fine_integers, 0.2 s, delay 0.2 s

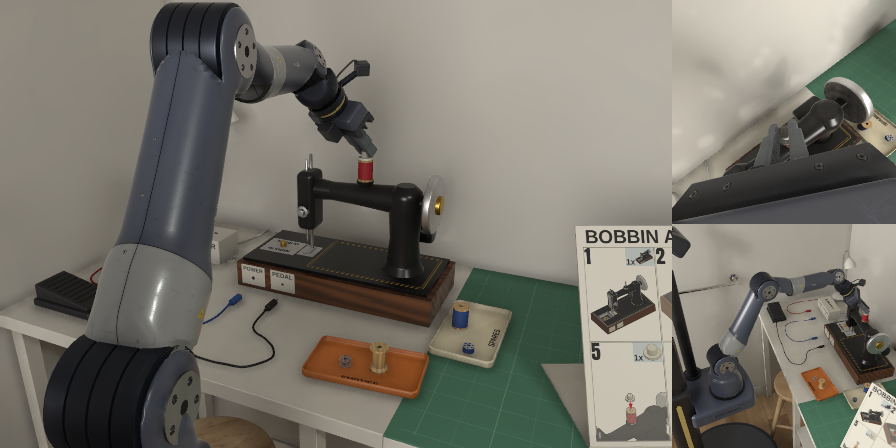R 739 -76 302, 58 -37 -72, -54 -84 0, 14. Base. Camera -311 -305 561, 90 25 -36, 26 -96 0
73901,-7588,30156,26235,-7649,10548,1444,0,0,0

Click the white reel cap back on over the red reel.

73913,-7551,30164,26219,-7627,10555,4244,2,6,0
